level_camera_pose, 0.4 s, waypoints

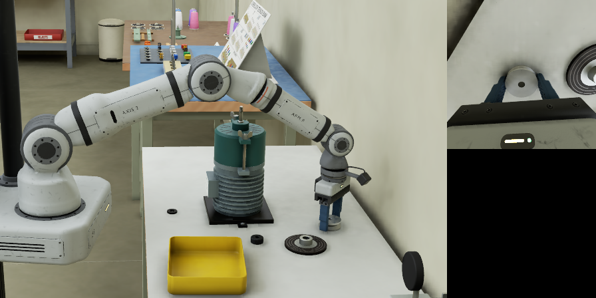R 300 797 1775, 0 100 0, -56 0 -83, 59. Base. Camera 1531, 1 32 95, 100 -3 0
R575699694500600500444500417059 B500500500

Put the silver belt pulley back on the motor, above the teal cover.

R575698694500600500444500417046 B500500499
